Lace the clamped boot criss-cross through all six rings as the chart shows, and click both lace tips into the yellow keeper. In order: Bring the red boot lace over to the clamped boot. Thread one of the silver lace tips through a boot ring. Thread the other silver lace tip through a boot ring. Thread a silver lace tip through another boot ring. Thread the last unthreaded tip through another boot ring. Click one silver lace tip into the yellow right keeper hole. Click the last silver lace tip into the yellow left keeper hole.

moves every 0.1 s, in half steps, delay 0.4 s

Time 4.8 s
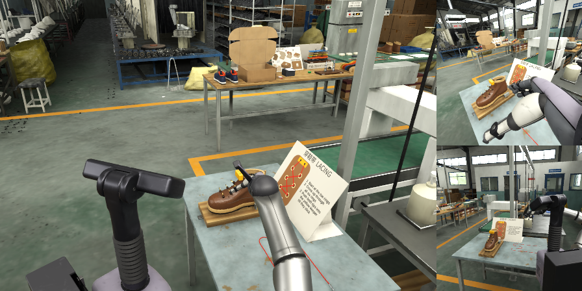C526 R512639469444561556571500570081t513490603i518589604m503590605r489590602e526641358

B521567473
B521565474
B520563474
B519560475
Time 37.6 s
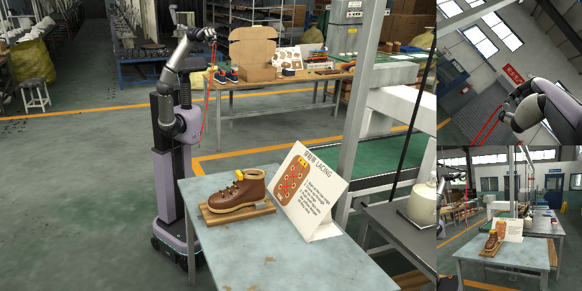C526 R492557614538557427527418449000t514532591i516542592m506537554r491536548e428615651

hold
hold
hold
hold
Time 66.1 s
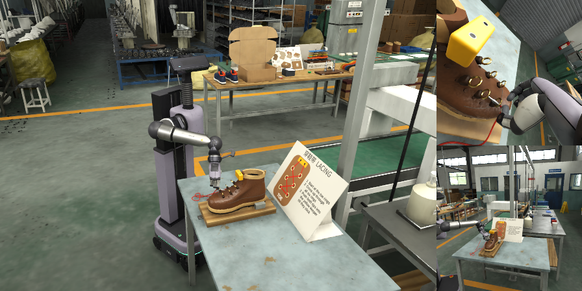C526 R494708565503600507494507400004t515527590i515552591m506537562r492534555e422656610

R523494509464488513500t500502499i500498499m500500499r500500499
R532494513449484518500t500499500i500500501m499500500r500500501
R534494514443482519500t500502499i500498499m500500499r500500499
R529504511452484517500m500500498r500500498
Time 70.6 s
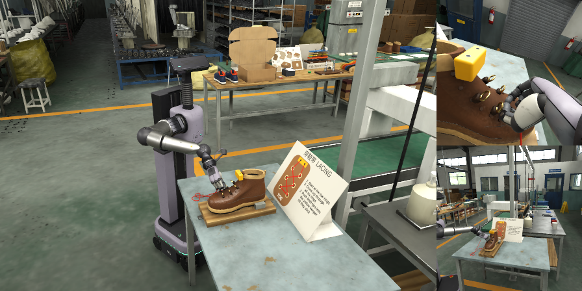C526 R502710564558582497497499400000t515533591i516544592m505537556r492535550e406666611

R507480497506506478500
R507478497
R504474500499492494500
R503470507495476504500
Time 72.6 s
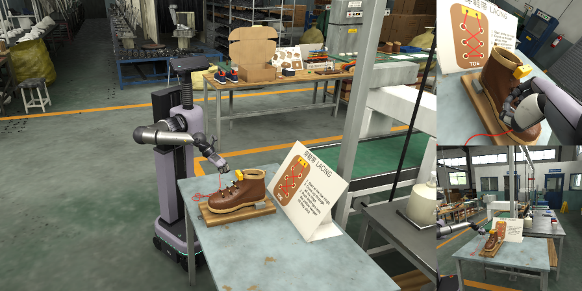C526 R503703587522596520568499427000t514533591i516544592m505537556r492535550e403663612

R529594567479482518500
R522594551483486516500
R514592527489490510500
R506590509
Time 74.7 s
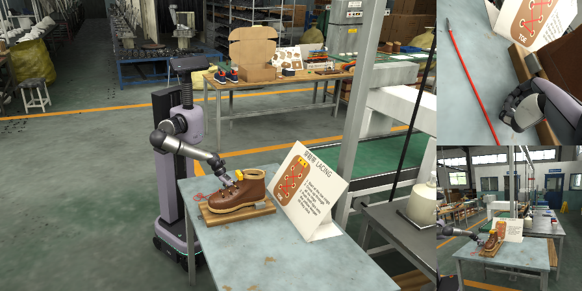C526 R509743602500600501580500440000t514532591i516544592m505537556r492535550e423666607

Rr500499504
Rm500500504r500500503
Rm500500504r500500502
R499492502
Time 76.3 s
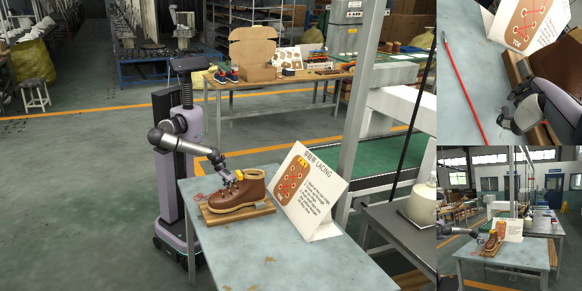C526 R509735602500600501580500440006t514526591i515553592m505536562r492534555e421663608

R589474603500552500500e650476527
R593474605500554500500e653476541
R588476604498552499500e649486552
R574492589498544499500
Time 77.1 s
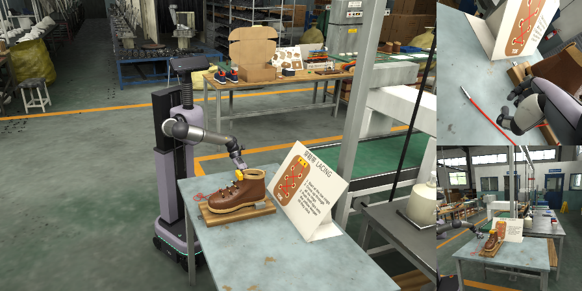C526 R530730625500600500549500413006t514526591i515553592m505536562r492534555e454658616

hold
hold
hold
hold
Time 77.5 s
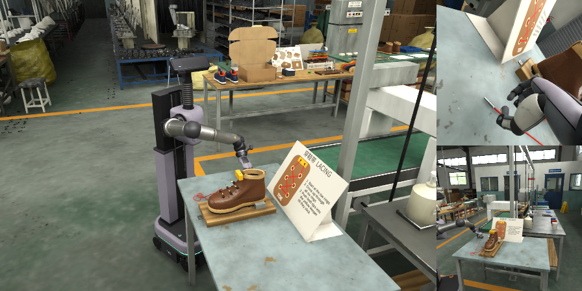C526 R535737630500600500540500408006t514526591i515553592m505536562r492534555e464661620

hold
R501510503
R498520503500498500500
R498528503
R498526503e503522495
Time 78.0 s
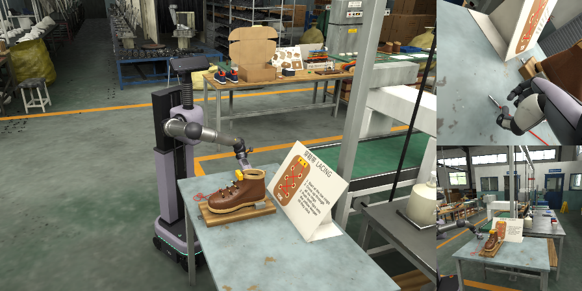C526 R534739630500600500540500408006t514526591i515553592m505536562r492534555e464662620

R501520503e504514498
Re503508499
hold
hold
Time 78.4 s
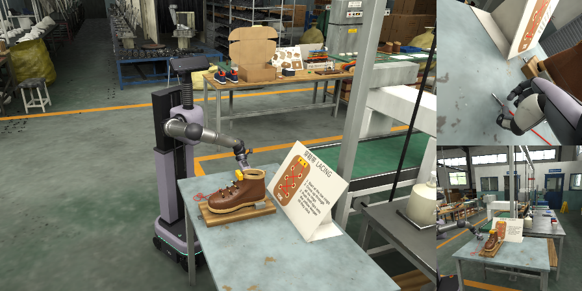C526 R534742631500600500541500409006t514526591i515553592m505536562r492534555e465664620

R499500502t500503500i500496500
Rt500504500i500495500
hold
Rt500503500i500495500
Rt500502500i500495500
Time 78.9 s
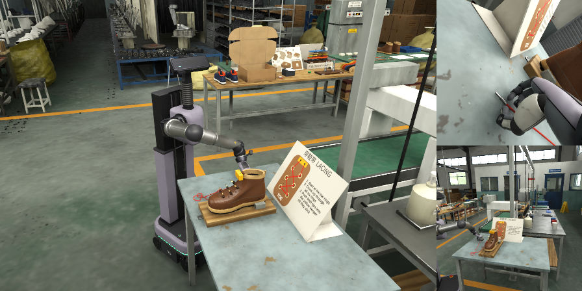C526 R534743631500600500541500409006t514526591i515553592m505536562r492534555e465664620

Rt500503500
Rt500503500i500496500
Rt500500499i500499499
Rt501502498i501497498m500500498r500500498
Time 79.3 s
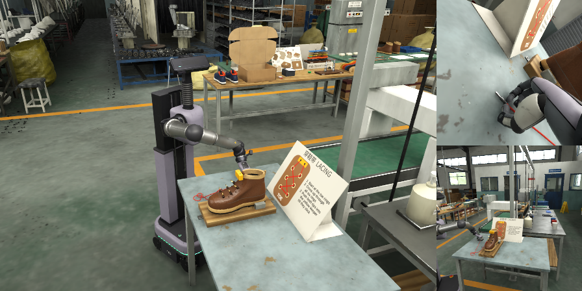C526 R534743631500600500541500409000t514530591i515547592m505536562r492534555e465664620

Rt501503498
Rm500500497r500500497
Ri500497499m500500497
Rr500501498
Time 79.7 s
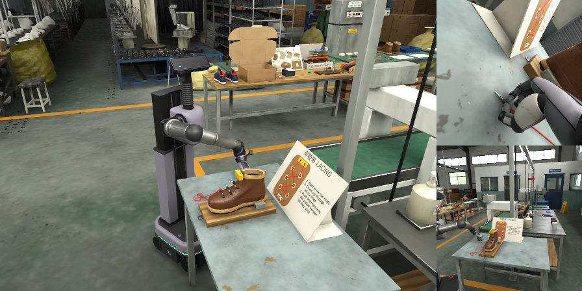C526 R534743631500600500541500409000t514531591i516545592m505536562r492534555e465664620

hold
Rm500500499
hold
R499490502
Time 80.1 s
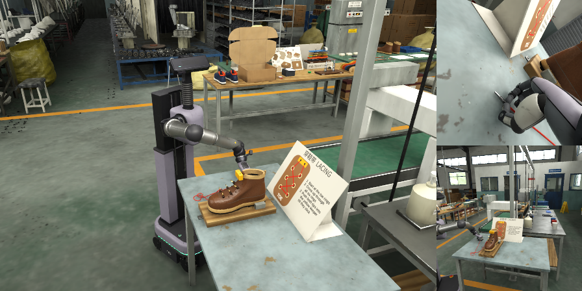C526 R534743631500600500541500409000t515532590i516544591m505536559r492534552e465664620

R499478502
R499458502
R494442499e478474494
R470436484499502497500
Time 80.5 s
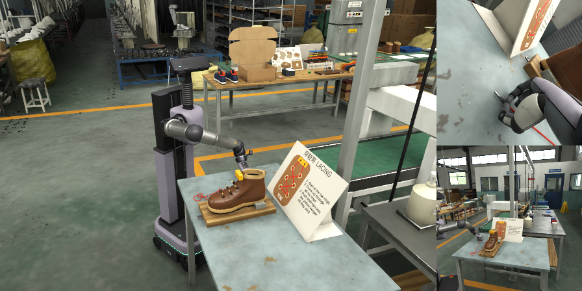C526 R534743631500600500541500409000t515532590i516544591m506536558r492535551e465664620

R441436463500504496500
R410438444501506494500
R390442431503506492500e356476455
R378444427505508492500e337488460
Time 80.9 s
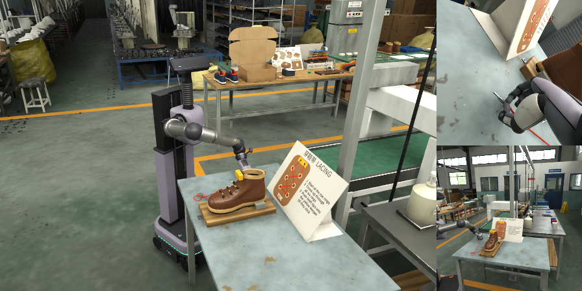C526 R534737630500600500541500409000t515532590i516544591m506536558r492535551e462660619

R374446426505508492500e326502470
R374446426504508493500e322514484
R375448425503508492500
R381448419503508492500
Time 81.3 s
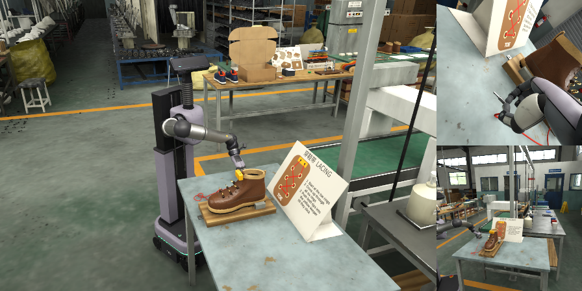C526 R520728621504600501538499407000t515532590i516544591m506536558r492535551e442656612

R389450413503508492500
R405452399
R422454386
R437456374
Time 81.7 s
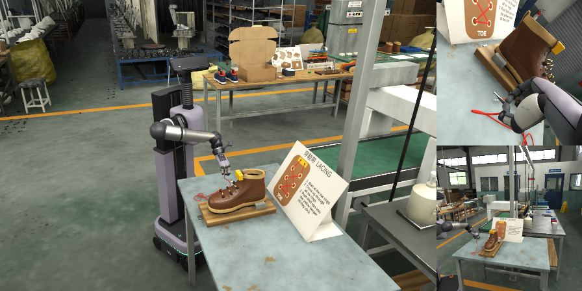C526 R500719609509600503534500406000t515532590i516544591m506536558r492535551e413659610

R451460366499500502500
R470466366496498507500
R490476372494496513500
R517486381489494521500e565462479
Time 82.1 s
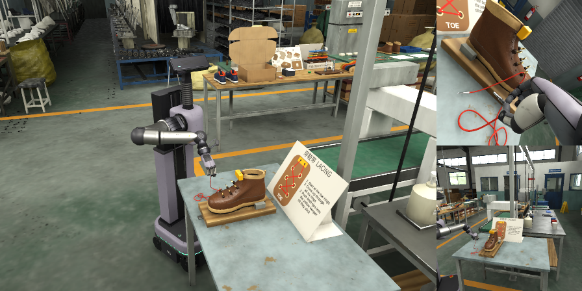C526 R485711592512599504531500405000t515532590i516544591m506536558r492535551e395668614

R538494389485492528500
R554500394482490533500
R560504403482488533500
R547504432486492527500
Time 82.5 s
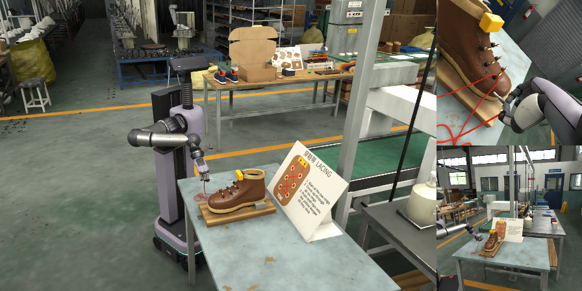C526 R480706571508600503533500405000t515532590i516544591m506536558r492535551e398666614

R529502464
hold
hold
hold
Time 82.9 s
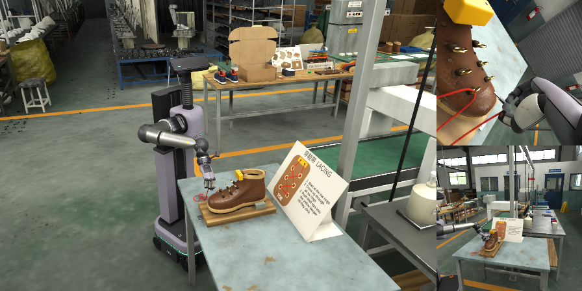C526 R487707554491599495538499407000t515532590i516544591m506536558r492535551e415659610

hold
hold
hold
R502504504
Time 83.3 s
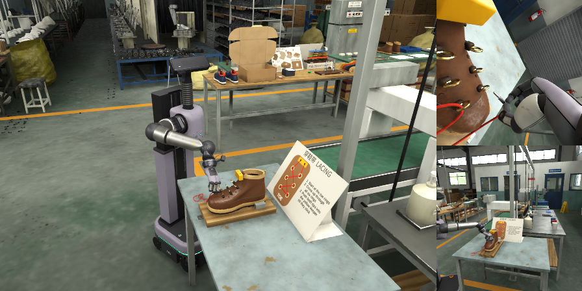C526 R489707551486599492539498408000t515532590i516544591m506536558r492535551e418658610

R505512503499500502500
R507518504498502503500
R508518505
R507512504
hold
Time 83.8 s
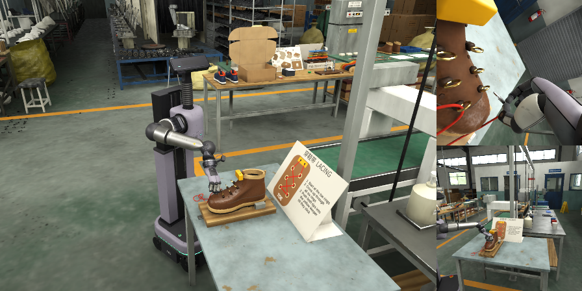C526 R490708551486599492539498408000t515532590i516544591m506536558r492535551e419658610

hold
hold
hold
R504500505502498497500
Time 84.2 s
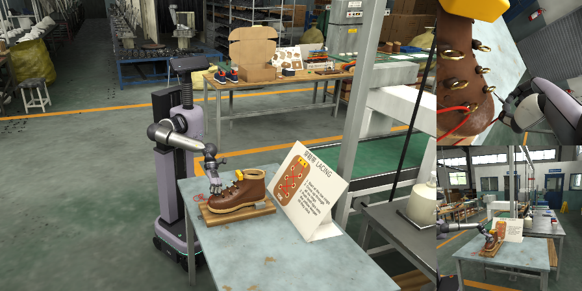C526 R491710551485598491538498408000t515532590i516544591m506536558r492535551e420658610

R510500506503496495500
R514502508503496492500
R516504508504496490500
R516504508505494489500
R516506508504492486500
R516506508506492483500
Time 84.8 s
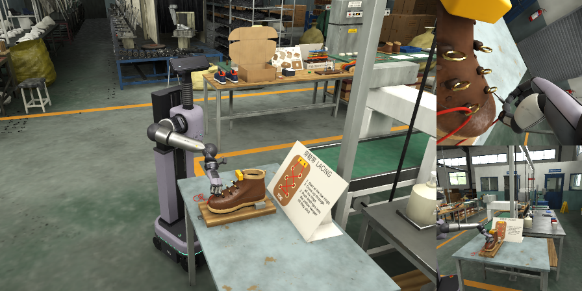C526 R492711551486599492539498408000t515532590i516544591m506536558r492535551e420659609

R516506508506492478500
R515506507509490475500
R513506506510486473500
R511506502509478475500
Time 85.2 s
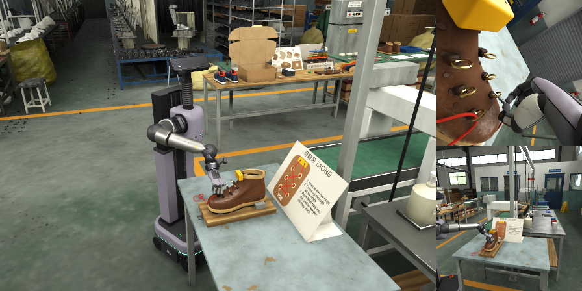C526 R494712552493600494542498409000t515532590i516544591m506536558r492535551e419660609

R508504498505472480500
R506500499501476487500
R504498500
hold
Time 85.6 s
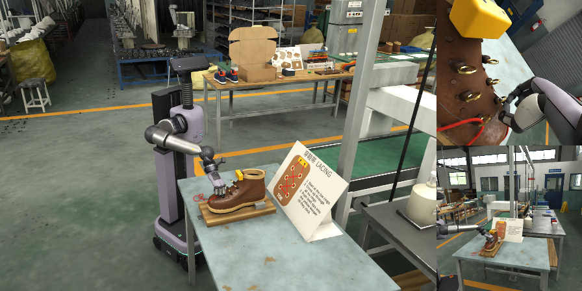C526 R497713553506600499547496412000t515532590i516544591m506536558r492535551e416663609

R503498502499498497500
hold
hold
hold
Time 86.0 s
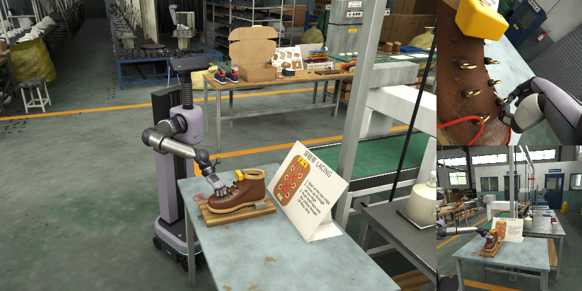C526 R498714553514599501557493418000t515532590i516544591m506536558r492535551e414665609

hold
Rt500502499i500498499
Rt500501499i500500499m500500501
Rt500498500i499504500m500500502r500499503
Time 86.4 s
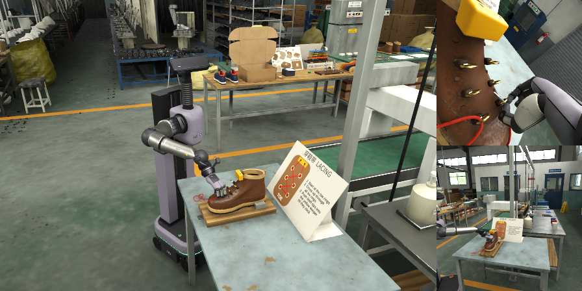C526 R498714553515599501557493418000t515532590i516544591m506536558r492535551e413665609

Rt500496500i499507500m500500504r500499504
Ri499507501m500500504
Ri499506500m500500502
Ri500502500m500500501
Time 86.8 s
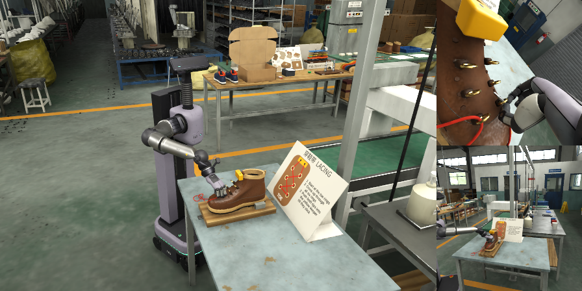C526 R498714553515599501557493418000t514531590i516544591m506536558r492535551e413665609

hold
R499496502
R499488502
R496476502e496502500
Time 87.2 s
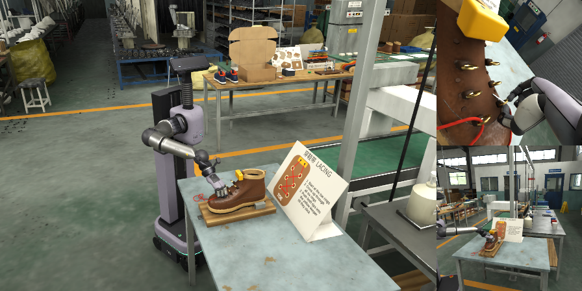C526 R498714553515599501557493418004t514528590i515552591m506536562r492534555e413665609

R496468502
R496466502
R496476502
hold
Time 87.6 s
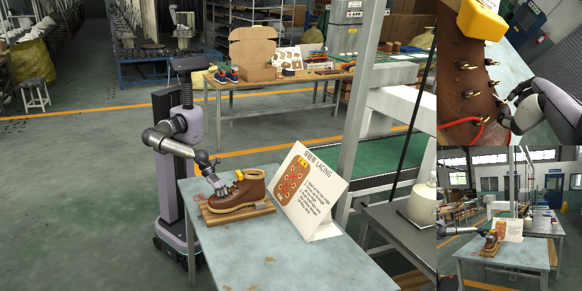C526 R498713553515599501557493418004t514527590i515552591m506536562r492534555e413665609

R499494502
hold
hold
R509496508496506521500i500499500
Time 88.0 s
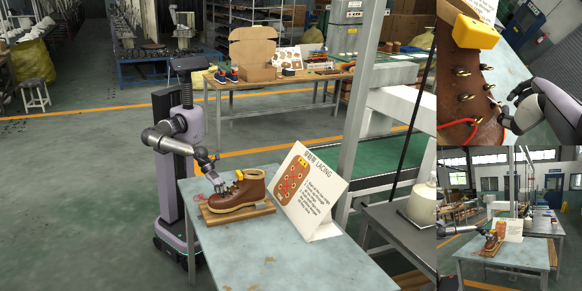C526 R498708553515599501557493418004t514527590i515552591m506536562r492534555e412664609

R519496514493512542500
R529494518490518557500
R531494519489520564500
R527500517489518556500
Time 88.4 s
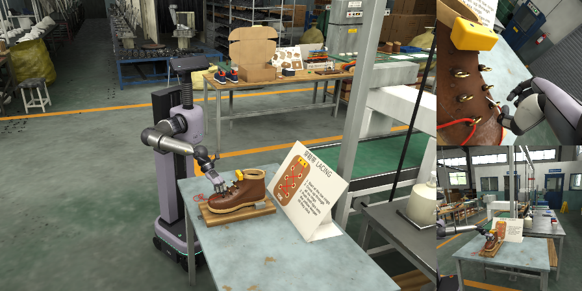C526 R497708553512599501557494418004t514527590i515552591m506536562r492534555e413664609

R521510515491514544500
R514520511495508527500
R509528508496504514500
R501528506
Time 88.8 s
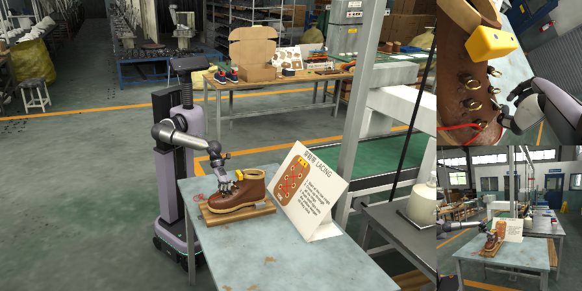C526 R501708555481598497549506413004t514527590i515551591m506536562r492534555e430657610

R500524504
R498516503
hold
hold
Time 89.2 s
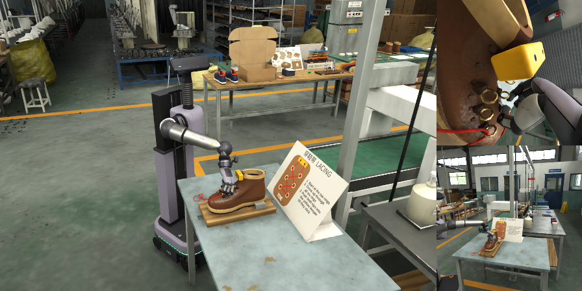C526 R502712556469595495544510411004t514527590i515551591m506536562r492534555e437656611

hold
hold
Rt500504500i500496500
hold
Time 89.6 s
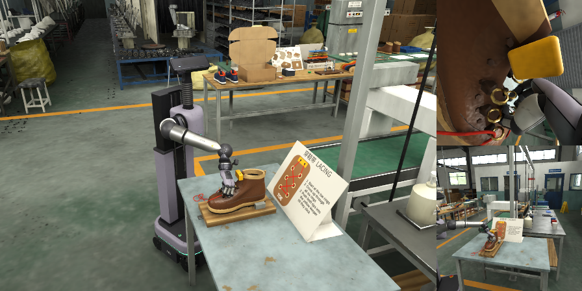C526 R502714556469595495544510411004t514528590i515551591m506536562r492534555e437657611

Rt500504500i500495500
Rt500503500i500495500
Rt500503500
Rt500503500i500496500
Rt500500499i500499499
Rt501500499i501498498m500500498r500500498
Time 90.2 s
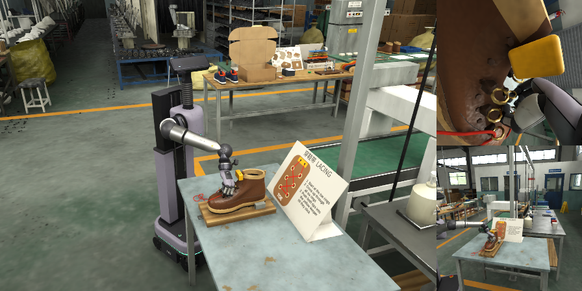C526 R502714556469595495544510411000t514531590i515547592m506536562r492534555e437657611

Rt501502499i501497498
Rm500500497r500500497
hold
Rm500500498r500501498
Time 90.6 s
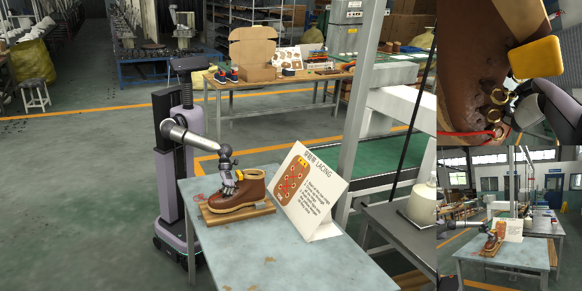C526 R502714556469595495544510411000t514532590i516545592m506536562r492534555e437657611

hold
Rt500502499
hold
R499498502499506497500e499506497
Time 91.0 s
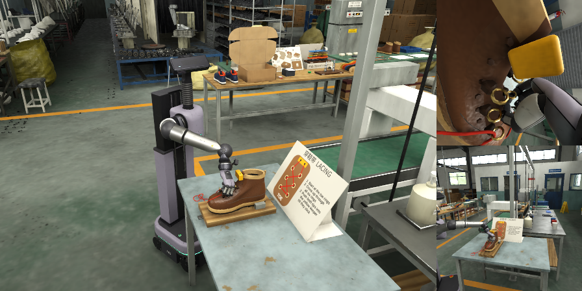C526 R502714556469595495544510411000t515532590i516544591m506536558r492534552e437657611

R500498500500516493500e501506498
R501496498500526488500
R502496497501532484500
R501494498504528479500
R500494500510518473500
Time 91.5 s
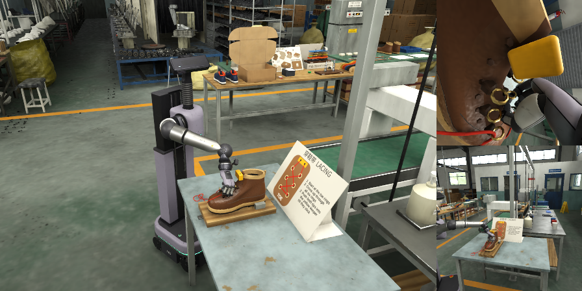C526 R502714556470595495543509410000t514533590i516544591m506536558r492535551e437657610

R498492499515508469500
R497492501518502467500
R498492503517496466500
R499490506513488461500
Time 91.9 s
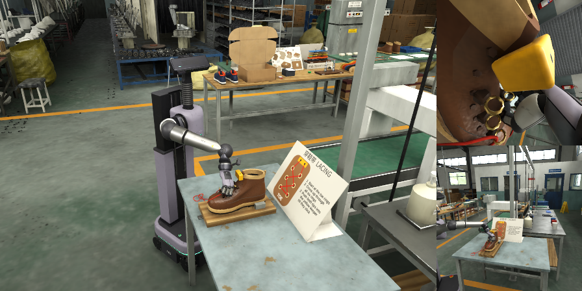C526 R503714556478598501530507405000t514533590i516544591m506536558r492535551e436658610

R499488509510482457500
R499488509510480454500e424536493
R499488509508480453500e428538495
R497490508511482452500
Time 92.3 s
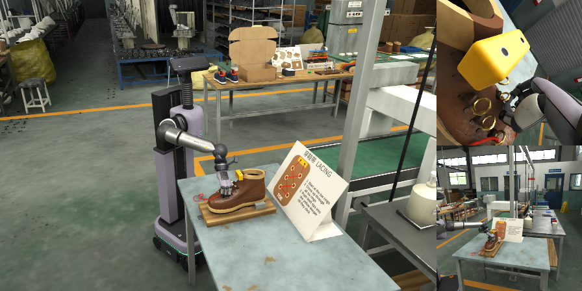C526 R503713556496599510530510405000t514533590i516544591m506536558r492535551e429659609

R497488508511484452500
R497488508513486452500
R499486506515486453500
R499486506518488452500
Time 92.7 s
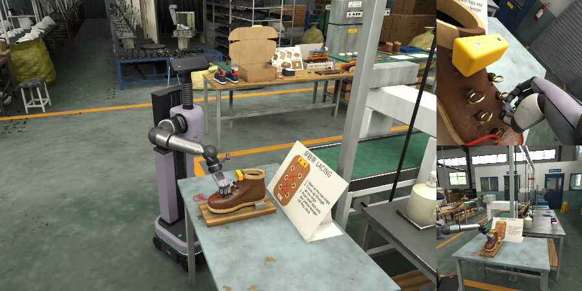C526 R504712557519597516542506410000t514533590i516544591m506536558r492535551e418665608

R499484506517488457500
R499480506515490465500
R500478507513490475500
R500476507511492483500
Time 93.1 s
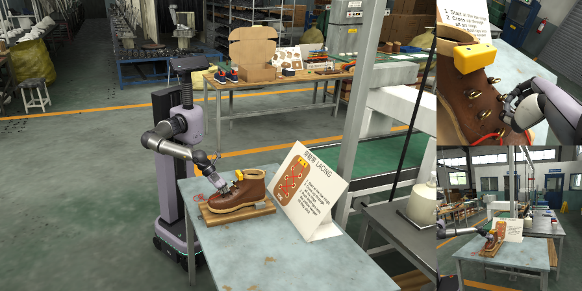C526 R504710558541587525551501414000t514533590i516544591m506536558r492535551e410670608

R504470509506498494500
R508456510501510506500
R513440513495524520500
R519426514490536531500
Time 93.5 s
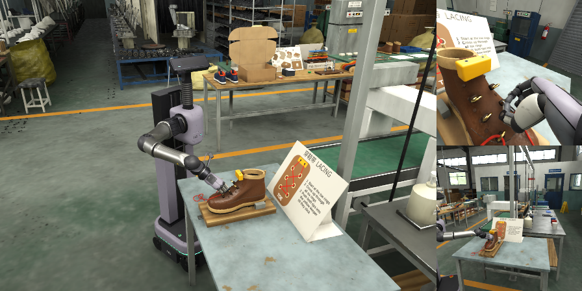C526 R504707559555576535555498417000t514533590i516544591m506536558r492535551e407673609

R525418513486542538500e539432505
R530422512481542542500e560426506
R539436517477536549500e582426508
R554456524475524555500
